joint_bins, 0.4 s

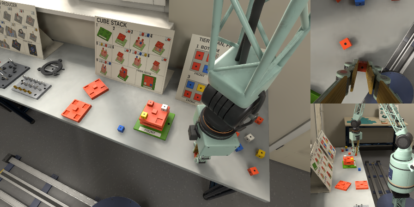R joints 31 30 136 0 14 36, 471 -270 34, 0 0 -100, -92 -39 0, 21. Torso joints 28. Camera 247 -213 619, 53 26 -81, 38 -92 -4

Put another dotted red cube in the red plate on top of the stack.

127 123 128 128 132 126 20 128
